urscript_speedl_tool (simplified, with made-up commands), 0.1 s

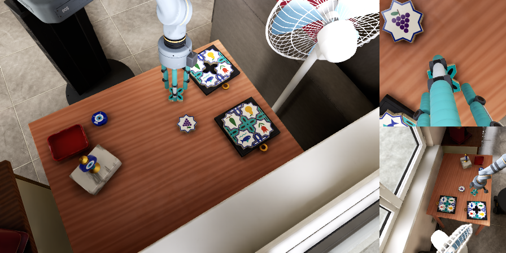R -33 778 471, -1 98 -21, -88 -11 -46, 60. Base. Camera 836, 2 92 39, 100 -2 0

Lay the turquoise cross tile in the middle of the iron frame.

speedl(in_tool([0.000, 0.000, 0.000, 0.00, 0.00, 0.00]), a=5)
rq_move(136)
set_base([0.000, 0.000, 0.00])
